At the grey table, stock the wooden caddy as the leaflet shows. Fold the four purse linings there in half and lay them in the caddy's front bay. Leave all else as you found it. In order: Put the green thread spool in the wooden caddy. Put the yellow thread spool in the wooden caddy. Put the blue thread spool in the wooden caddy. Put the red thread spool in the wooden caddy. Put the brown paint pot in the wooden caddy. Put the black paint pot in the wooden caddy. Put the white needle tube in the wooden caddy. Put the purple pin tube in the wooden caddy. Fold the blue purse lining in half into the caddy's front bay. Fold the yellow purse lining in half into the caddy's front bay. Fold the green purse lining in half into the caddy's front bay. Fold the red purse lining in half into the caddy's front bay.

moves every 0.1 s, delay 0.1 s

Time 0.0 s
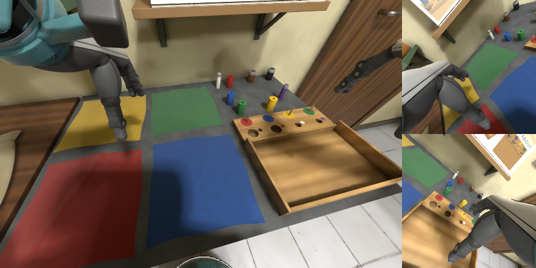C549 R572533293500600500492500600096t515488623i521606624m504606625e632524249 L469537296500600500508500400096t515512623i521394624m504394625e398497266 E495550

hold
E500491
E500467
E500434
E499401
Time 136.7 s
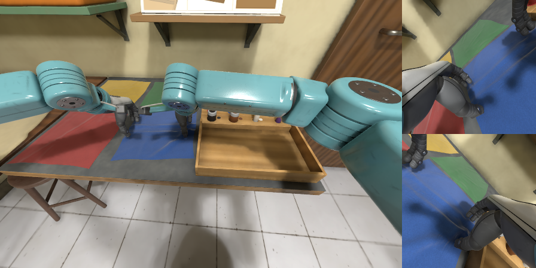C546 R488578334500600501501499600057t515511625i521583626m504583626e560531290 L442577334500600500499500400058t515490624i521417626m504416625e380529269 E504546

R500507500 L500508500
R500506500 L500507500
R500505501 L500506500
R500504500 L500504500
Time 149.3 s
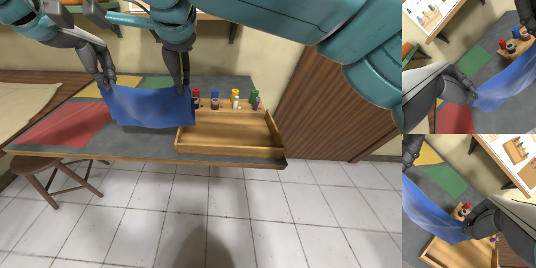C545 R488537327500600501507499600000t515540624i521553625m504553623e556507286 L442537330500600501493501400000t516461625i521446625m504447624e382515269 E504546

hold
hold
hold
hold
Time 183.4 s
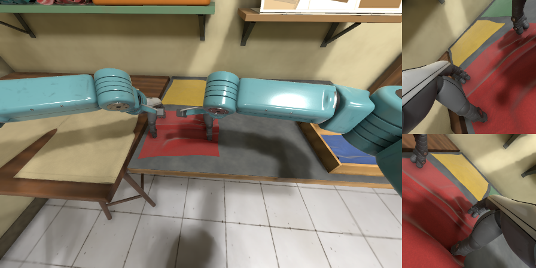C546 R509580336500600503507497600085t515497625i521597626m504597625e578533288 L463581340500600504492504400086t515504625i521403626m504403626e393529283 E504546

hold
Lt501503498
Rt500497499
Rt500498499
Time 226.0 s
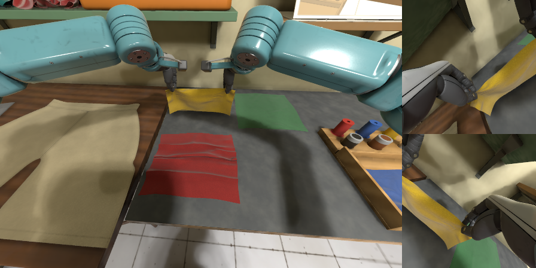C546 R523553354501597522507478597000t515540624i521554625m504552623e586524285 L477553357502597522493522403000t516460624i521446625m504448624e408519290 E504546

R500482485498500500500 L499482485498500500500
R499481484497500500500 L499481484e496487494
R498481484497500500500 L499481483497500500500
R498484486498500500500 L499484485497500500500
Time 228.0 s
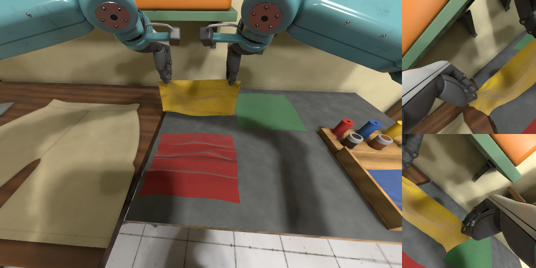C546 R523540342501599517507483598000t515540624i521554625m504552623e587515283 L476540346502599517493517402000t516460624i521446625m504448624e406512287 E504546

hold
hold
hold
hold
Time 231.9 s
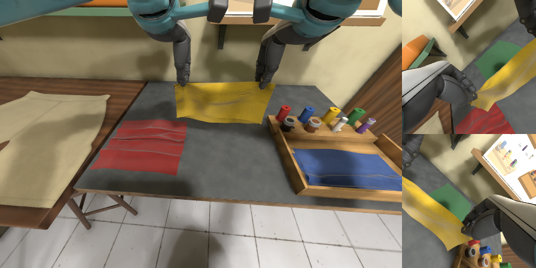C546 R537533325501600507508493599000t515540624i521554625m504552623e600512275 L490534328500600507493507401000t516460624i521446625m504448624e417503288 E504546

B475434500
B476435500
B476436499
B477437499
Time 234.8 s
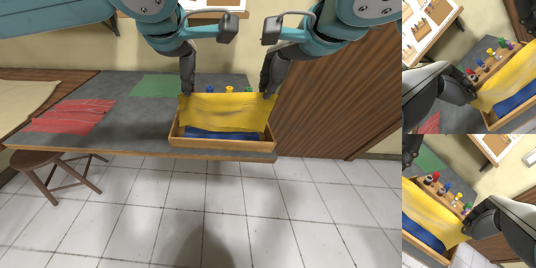C546 R540538321501600507508493599000t515540624i521554625m504552623e605515273 L493538324500600507493507401000t516460624i521446625m504448624e419504290 E504546

R500515497498500500500 L500514497498500500500
R500514500497500500500 L500514501497500500500
R500514504496500500500 L500514504496500500500
R500513507496500501500 L500514507496500500500
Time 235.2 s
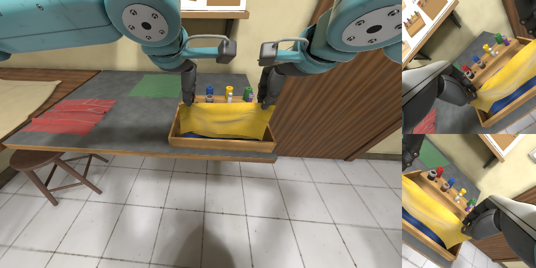C546 R540545319501600504507496600000t515540624i521554625m504552623e606518273 L493545323500600504493504400000t516460624i521446625m504448624e419507291 E504546

R500513509496500501500 L500513508496500500500
R501511510496500500500 L501511510496500500500
R501511511496500500500 L501511511496500501500
R501511511497500500500 L501511511497500501500
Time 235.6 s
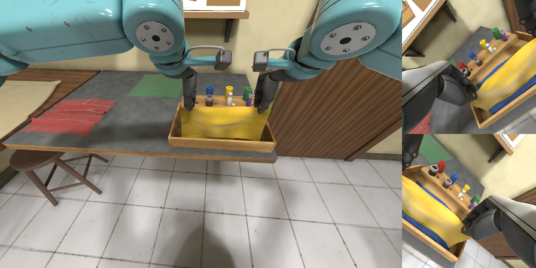C546 R540550322500600498507502600000t515540624i521554625m504552623e605521274 L494550326500600498493498400000t516460624i521446625m504448624e419511292 E504546

R501510511498500500500 L501510511498500500500e502504502
R501510511 L501510511498500500500e502504502
R501511511498500500500e498503502 L500510511498500500500e503504502
R501511511e497502502 L501511511
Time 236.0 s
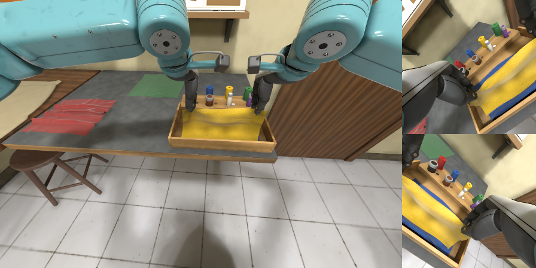C546 R541554327500600494507506600000t515540624i521554625m504552623e604523276 L494554330499600494493494400000t516460624i521446625m504448624e421512293 E504546

R500510511499500501500 L501510511499500500500
R500510511499500501500 L501511510
R501511511 L501511511499500500500
R501511511 L500510511
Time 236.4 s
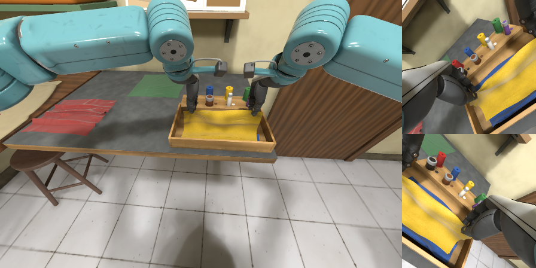C546 R541559332499600492507508599000t515540624i521554625m504552623e603525277 L494559335499600492493492401000t516460624i521446625m504448624e422515295 E504546

R501510510 L500510511
R501510510 L501511511
R501510511 L501510510
R501510511 L501510510
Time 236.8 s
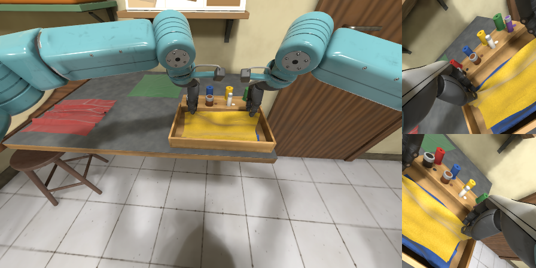C546 R541564336499600492507509599000t515540624i521554625m504552623e602528278 L495564340499600491493491401000t516460624i521446625m504448624e423518296 E504546

R500510510 L501510511
R500511510501500500500 L501510511501500500500
R501510511 L500511510502500500500
R501510511502500500500 L500511510
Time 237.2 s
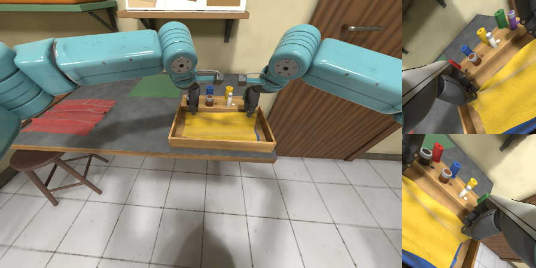C546 R541568340499600492507508599000t515540624i521554625m504552623e600530279 L495568344499600492493492401000t516460624i521446625m504448624e425521297 E504546

R501510511 L501510511502500499500
R501511510503500499500 L501509511503500499500
R500509510503500499500 L501510511503500500500
R500508509503500500500 L500508508503500500500
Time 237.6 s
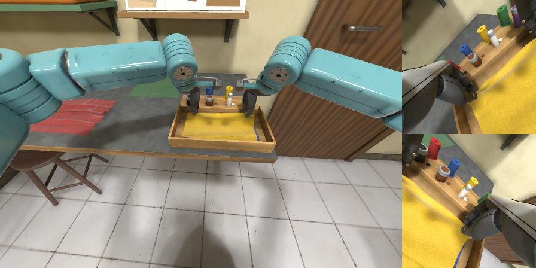C546 R542572345500600495507505600000t515540624i521554625m504552623e599533280 L495572349500600495493495400000t516460624i521446625m504448624e426524297 E504546

R501506507503500500500 L500506506503500500500
L500503503
R500501501
hold
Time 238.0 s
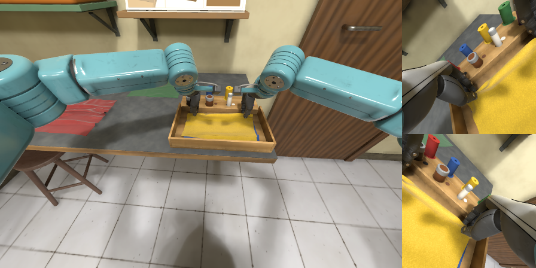C546 R542575348500600498507502600000t515540624i521554625m504552623e599534280 L495575351500600498493498400000t516460624i521446625m504448624e426525298 E504546

hold
hold
R500501500 L500501500
R500502500 L500502501
R500503500 L500503501
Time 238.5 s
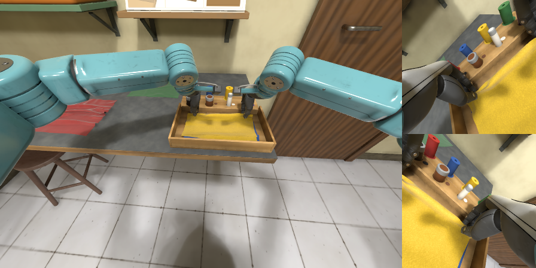C546 R542575348500600498507502600000t515540624i521554625m504552623e599534280 L495575351500600498493498400000t516460624i521446625m504448624e426526298 E504546

R500504500 L500503501
R500504501 L500503501
R500503501500501501500
R500502500 L500501500
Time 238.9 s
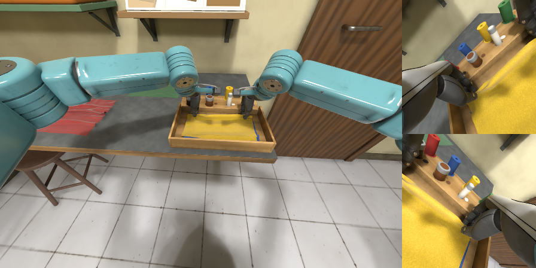C546 R542577349500600498507502600000t515540624i521554625m504552623e599535280 L495576352500600498493498400000t516460624i521446625m504448624e426526298 E504546

hold
hold
hold
Rt500491501i500508501m500509502 Lt499508501i500492501m500491502
Rt500488501i500511501m500510502 Lt499511500i500489500m500490501
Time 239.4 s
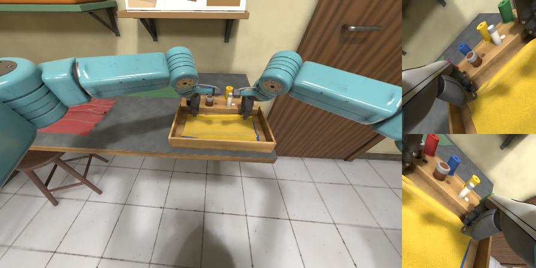C546 R542577348499600498508502600000t515540624i521554625m504553623e599536280 L495577352500600498493498400000t516460624i521446625m504448624e426526298 E504546

Rt500491500 Lt499509500i500491500m500492501
Rt500497500i500503500 Lt500503500i500497500
Ri500499500
Rt500501500
Li500501500
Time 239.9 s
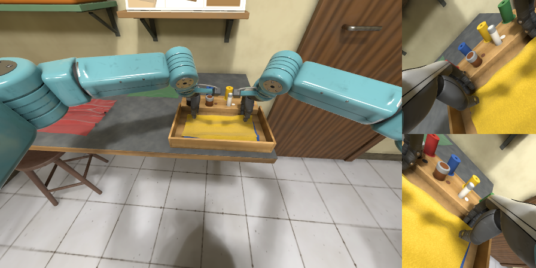C546 R542577348499600498508502600017t515531624i521563626m504562625e599536280 L495577352500600498493498400017t515469624i521437625m504438625e426526298 E504546

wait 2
R500496500e500494500 L501496500
R500491500500499499500 L501492500501500499500
R500485499501499499500 L500486499e497490498
R499482498 L499482497501500500500
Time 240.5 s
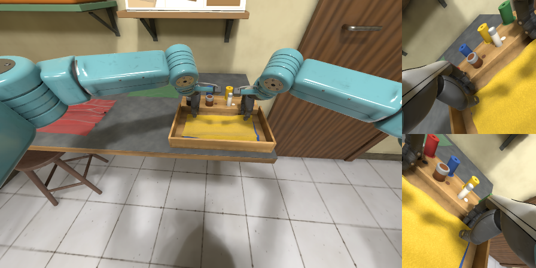C546 R542575348500600498507502600016t515531624i521562626m504562625e599534280 L496575352500600499493499400016t515469624i521438625m504438625e426526298 E504546

R500478495 L499478494
R500475492 L499476491
R499472486 L499473485
R498470480 L499471481
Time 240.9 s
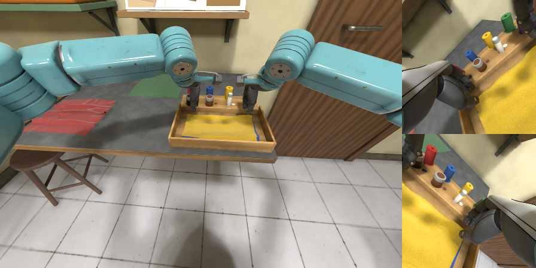C546 R542568347500600499507501600016t515531624i521562626m504562625e599530279 L495567350500600500493500400016t515469624i521438625m504438625e425520297 E504546

R499473479 L499474480
R499479483 L499480483
R499489491e501491498 L499489490
R499496497
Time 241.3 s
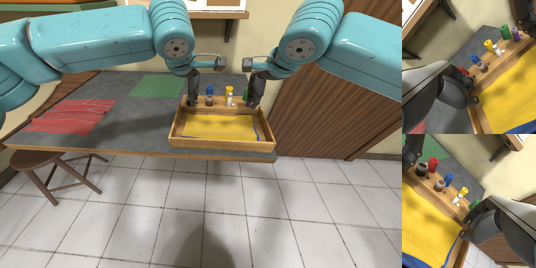C546 R541556339500600500507500600016t515531624i521562626m504562625e601525278 L495556342500600500493500400016t515469624i521438625m504438625e423515295 E504546

hold
R501500500
hold
B502502500
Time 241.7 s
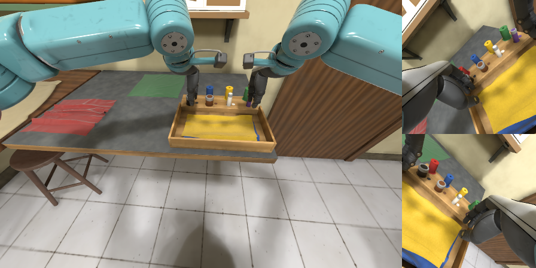C546 R541555338500600499507501600016t515531624i521562626m504562625e601523277 L495555341500600500493500400016t515469624i521438625m504438625e423515295 E504546

B507509500
B514518500
B521527500
B527535500
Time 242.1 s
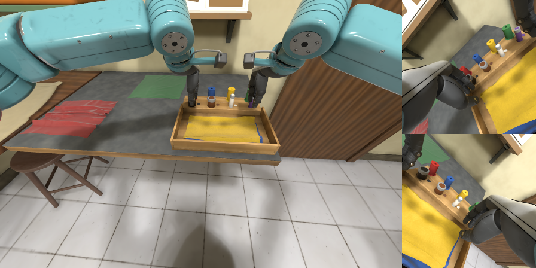C545 R541554338500600499507501600016t515531624i521562626m504562625e601524278 L495554341500600500493500400016t515469624i521438625m504438625e422515295 E504546

B533542501
B537547501
B539549500
B540550500
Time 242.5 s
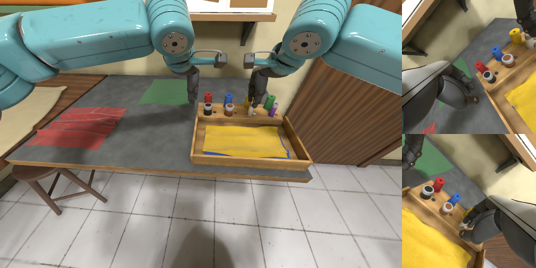C546 R541554338500600499507501600016t515531624i521562626m504562625e601523277 L495555341500600500493500400016t515469624i521438625m504438625e423515295 E504546

B539550500
B537549501
B535545501
B531539500
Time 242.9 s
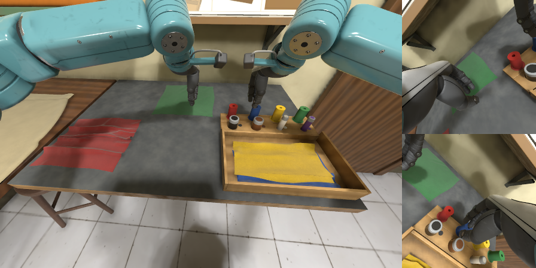C546 R541555338500600499507501600016t515531624i521562626m504562625e602523277 L495555341500600500493500400016t515469624i521438625m504438625e423515294 E504546

B525531500
B518523500
B511515500
hold
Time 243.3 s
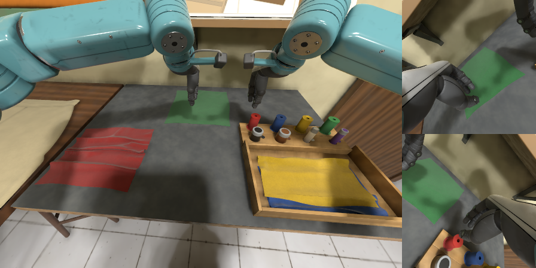C546 R541554338500600499507501600016t515531624i521562626m504562625e602523277 L495555341500600500493500400016t515469624i521438625m504438625e423515294 E504546

hold
hold
hold
hold
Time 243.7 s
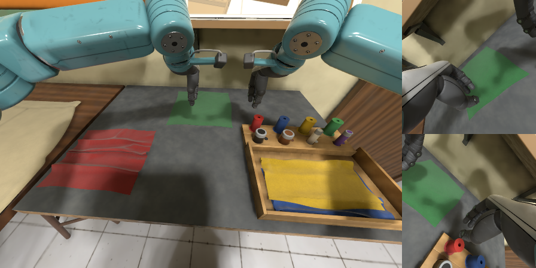C546 R541554338500600499507501600016t515531624i521562626m504562625e601523277 L495554341500600500493500400016t515469624i521438625m504438625e423515295 E504546

hold
hold
R495506507t500495500i500506500m500506500 L495506508t500505500i500494500m500494500
R489513516t500490500i500510500m500510500 L490513516t500510500i500490500m500489500
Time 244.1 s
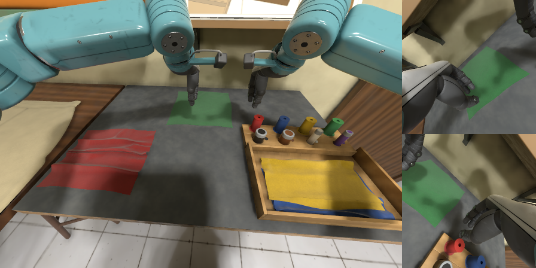C546 R541555338500600499507501600017t515531624i521562626m504562625e601523277 L495555341500600500493500400017t515469625i521438625m504438625e423515295 E504546

R485519524 L485518524501500500500m500491500
R483520528501501500500 L484520528t500505500
R483520529 L484521530
R484521530 L484521531
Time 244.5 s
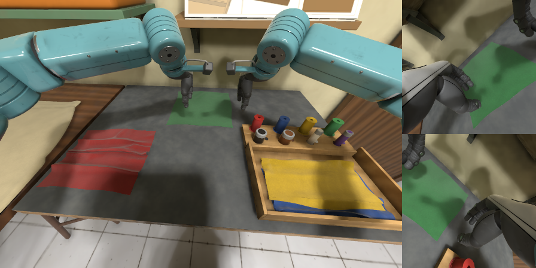C546 R535562348500600499508501600035t515522624i521572626m504572625e594527282 L489562351500600500493500400035t515478625i521428625m504428625e420519295 E504546

R486521533 L485520533
R486520535 L486519535e506509503
R486518538 L487519538
R487518538 L487518538
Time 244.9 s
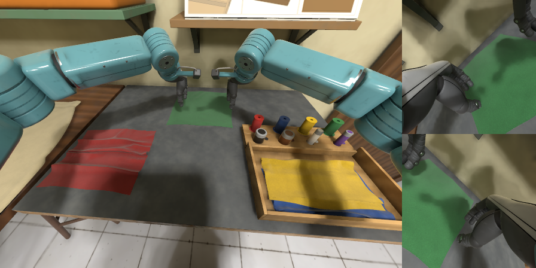C546 R529571362500600499508501600036t515521624i521572626m504572625e582531287 L482571366500600500493500400036t515479625i521428625m504428625e421525296 E504546

R491518529 L491518528
R495516517 L495516516
R499513507 L499513506
R500511502 L500511502
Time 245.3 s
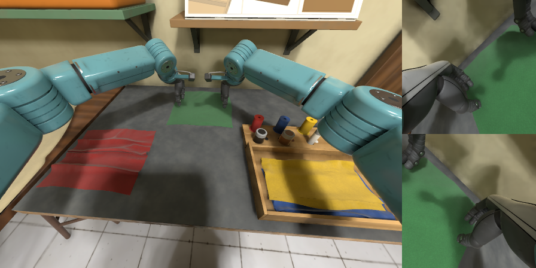C546 R526577372500600499508501600036t515521624i521572626m504572625e569534290 L479577376500600500493500400036t515479625i521428625m504428625e426530298 E504546

R500509500e502501500 L500509500
R500507500 L500507500
R500504500 L500505500
hold
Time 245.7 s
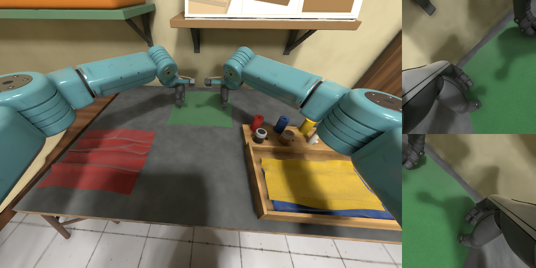C546 R526581373500600500508500600036t515521624i521572626m504572625e569536290 L479581376500600501493501400036t515479625i521428625m504428625e426532298 E504546

hold
Rt500505500i500494500m500495500 Lt500493500i500505500m500504500
hold
R500504500i500494500m500495500 Li500505500m500504500
Ri500497499m500499500 Lt501496499i500501500m499500500
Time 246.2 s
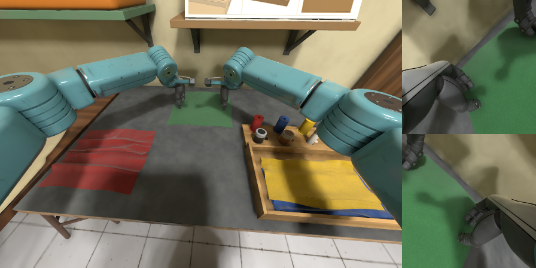C545 R526581373500600501508499600030t515525624i521571626m504568625e569536290 L479581376500600501493501400031t515478625i521432625m504431625e427532299 E504546

Rt501510498i500490498m500497499 Lt501486496i500506498m500503499
Rt502519495i499484496m500494498 Lt502476493i500512496m500506498
Rt503523492i499484495m500492497 Lt502475492i500513496m500507498
Rt502516495i500490497 Lt502485496
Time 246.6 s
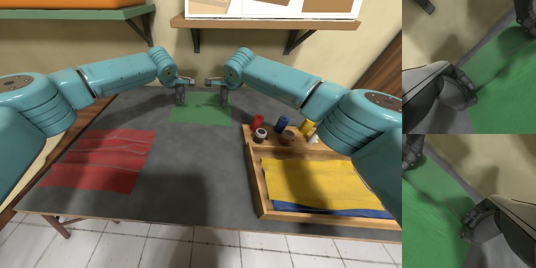C546 R526581373500600500508500600009t516537622i521560624m504563624e569536290 L479581376500600501493501400007t516461621i521442622m504435624e427532298 E504546

Rt500502500i500497500m500498500 Lt501496500i500502500
Rt499496502i500501501m500500501 Lt500502502i500500501m500502501
Rt499494503i500501501m500501502 Lt500505502i500500501m500501501
Rt499494502i500502501m500500501 Lt499506502i500499501
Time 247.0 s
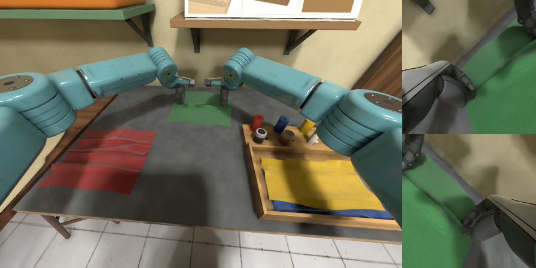C546 R526581373500600500508500600001t516542621i521556623m504560623e569536290 L479581376500600501493501400000t516456620i521443623m504439624e426532298 E504546

Rt499488503i501510502m500506502 Lt499505502m500500501
Ri501512502m500507502 Lt499505502i500498501
Rt500489502i501512502m500508502 Lt500504502i500497501
Rt500491502i500509502m500506502 L500502500t500504501
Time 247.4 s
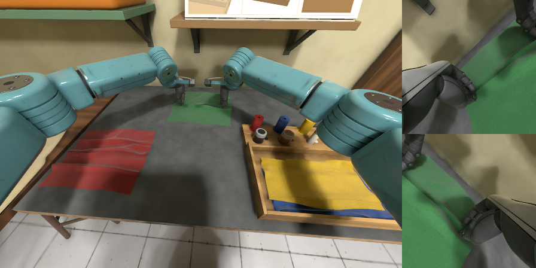C546 R526581373500600500508500600013t515534623i521562624m504563624e569536290 L479581376500600501493501400006t515461622i521443624m504439624e426532298 E504546

Rt500492502m500505502 Lt500503501i500498501
Rt500493502 Lt500503501
Lt500503501
Rt500495501
hold
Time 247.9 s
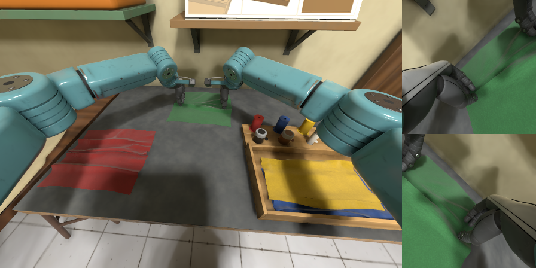C545 R526581373500600500508500600024t515528625i521568626m504566626e569536290 L479581376500600501493501400009t515464623i521441625m504438625e426532298 E504546

Ri500501501
R500503500 L500502500
R500501500i500501500 L500500500
R500499500t500498500i501500500m500501500 L500498500500501500500i500498501
R500497499i500499500 L500495500
R500494498t500501500i500498500m500500499 L500493499
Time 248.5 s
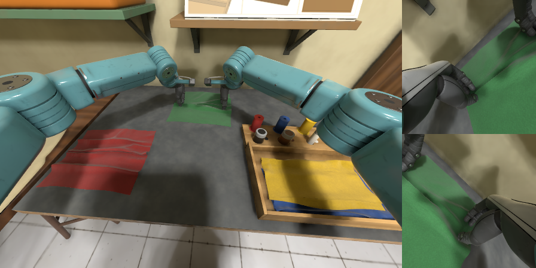C546 R526580372500600500508500600028t515525625i521568626m504568626e569535290 L479581376500600501492501400011t515465624i521440625m504439625e426532298 E504546

R500493497t500503499i500497499m500498499 L500493498t500506501i500495500m500496501
R500494496t500504499i500498499 L500494498
R500496496m500498500 L500496499t500505500
R500498497 L500497499m500499500
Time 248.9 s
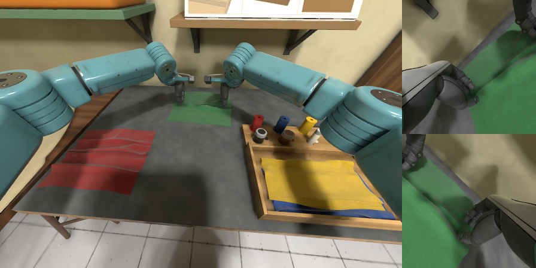C546 R525578371500600500508500600024t515527624i521565625m504567625e570534290 L479578375500600501492501400019t515470625i521436625m504436625e426531298 E504546

hold
hold
R500500500
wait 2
R500502499 L500503500
R500504497500499501500 L500505499
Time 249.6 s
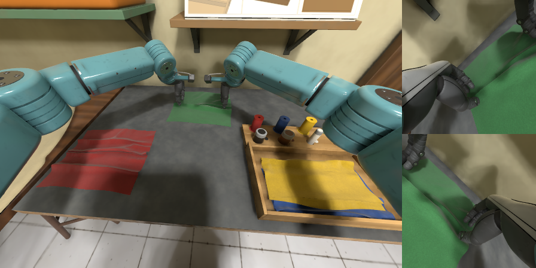C546 R525577370500600500508500600022t515528624i521565625m504565625e571534290 L479577375500600501492501400022t515472624i521435625m504435625e425530298 E504546

R500506497 L500506499
R500506498 L500506499500499500500
R500506499 L500506499
R500506500 L500505500
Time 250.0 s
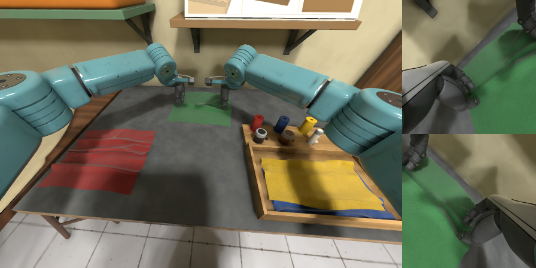C546 R525579369499600500507500600022t515528624i521565625m504565625e572535290 L479579375500600501492501400022t515472624i521435625m504435625e425531298 E504546

R500505500 L500504500
L500503500
R500502500
hold
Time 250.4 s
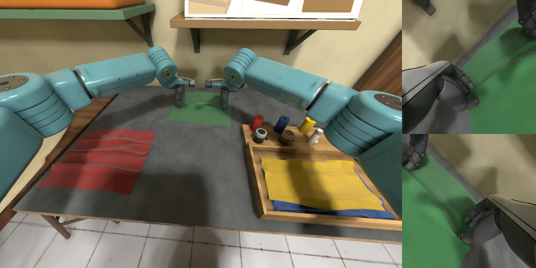C546 R525581370499600500507500600022t515528624i521565625m504565625e572536290 L479581375500600501493501400022t515472624i521434625m504435625e425532298 E504546

hold
Lt500495500i500506500m500507500
Lt501490500
Li500507500
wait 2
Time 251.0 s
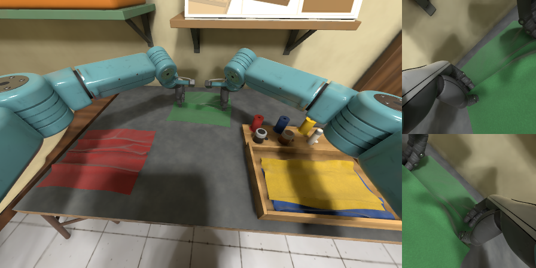C546 R525581370499600500507500600022t515528624i521565625m504565625e572536290 L479581375500600501493501400012t516466624i521437626m504441626e425532298 E504546

hold
Rt500500501
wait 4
Rt501506500i500494500m500493500
hold
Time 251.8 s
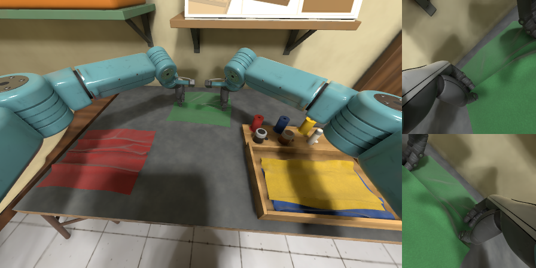C546 R525581370499600500507500600022t515529625i521565625m504565625e572536290 L479581375500600502493502400007t516462624i521439626m504442625e425532298 E504546

Rt501510499i500494500
Rt502514497
Rt503517496
Rt502513496
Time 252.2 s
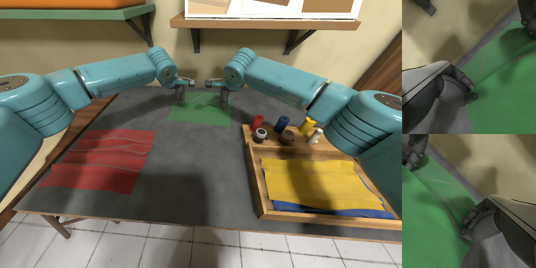C546 R525581369499600500507500600008t515535625i521559625m504559625e572536290 L479581375500600502493502400007t516462624i521440626m504442625e425532298 E504546

Rt500501499
Rt499492502
Rt499491502
Rt499493502
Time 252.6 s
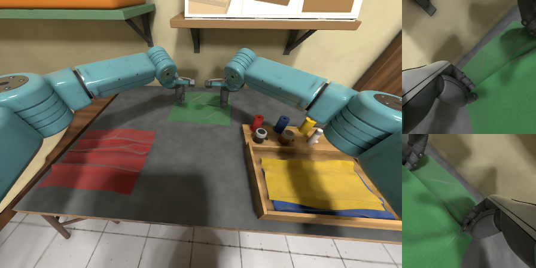C546 R525581369499600500507500600000t517543623i521558625m504558625e572536290 L479581375500600501493502400006t516462624i521440626m504442625e425532298 E504546

hold
hold
Lt500495499i500508498m500506498
Lt500496500
hold
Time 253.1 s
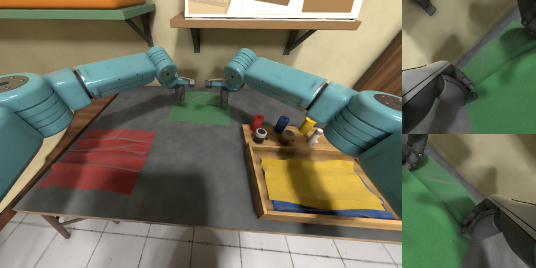C546 R525581370499600500507500600005t516537624i521558625m504558625e572536290 L479581375500600501493501400001t516460624i521443626m504445624e425532298 E504546

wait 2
L500502500t499500499
Lt499500498
Lt498500498
Lt500500499
